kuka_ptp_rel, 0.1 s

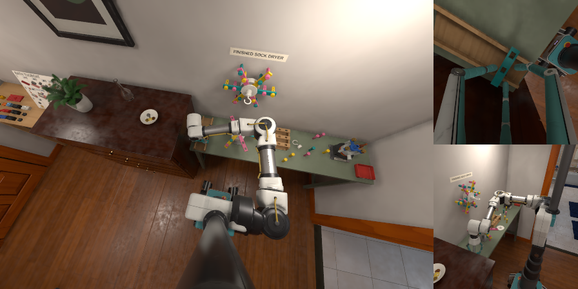R joints 92 -4 -103 100 84 -78 -75, 448 215 871, 6 0 -100, -100 0 -6, 45, tips 0 -29 200, 25 14 200, -25 14 200. Torso joints 354. Base. Camera 63 10 1853, 35 8 -93, 21 -98 0

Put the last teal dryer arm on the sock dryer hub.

PTP_REL {A1 -0.30, A2 0.01, A3 -0.33, A4 -0.06, A5 -0.35, A6 0.25, A7 0.02}
